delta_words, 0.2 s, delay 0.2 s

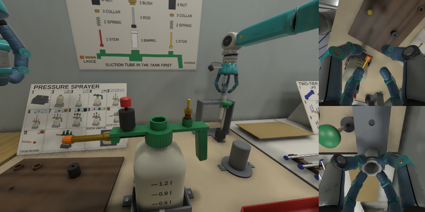R 322 89 547, 1 100 0, 63 0 78, 25, tips 0 -20 123, 19 0 123, 0 19 123, -19 0 123. L -239 6 154, 0 100 0, -98 0 19, 44, tips 0 29 123, 28 0 123, 0 -28 123, -28 0 123. Base. Head -23 17. Camera 320, 0 30 95, 100 0 0

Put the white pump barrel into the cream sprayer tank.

R up 96 tipaway 0 close 15t500508497i486500493m500486494r512500494 L right 0 open 1t500499500i500500500m500499500r500500500 E501500
